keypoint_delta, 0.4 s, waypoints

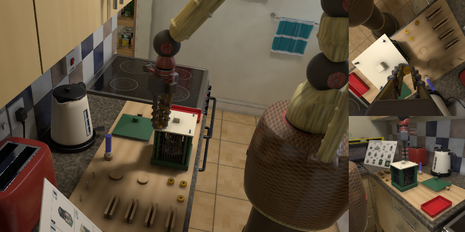R 15 628 941, 0 100 0, -70 0 -72, 22. Camera 1738, 6 54 84, 99 -11 0

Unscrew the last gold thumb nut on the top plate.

R500500501484500523516499472
